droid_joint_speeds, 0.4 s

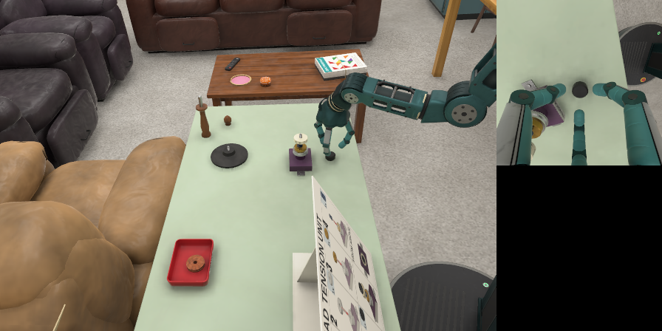R joints 1 15 82 -21 -62 -147, 526 -40 51, 0 0 -100, -87 50 0, 48, tips 0 -32 152, 28 16 152, -28 16 152. Torso joints 813. Base. Camera 293 960 844, 36 -67 -65, -91 -41 -7

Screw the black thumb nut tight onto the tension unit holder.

[0.00, 0.00, -0.05, -0.01, 0.05, 0.02, 0.70, 0.000, 0.006, -0.001, -0.005, -0.004, -0.001, 0.008, -0.004, -0.001, 0.000, 0.000, 0.000, 0.000]
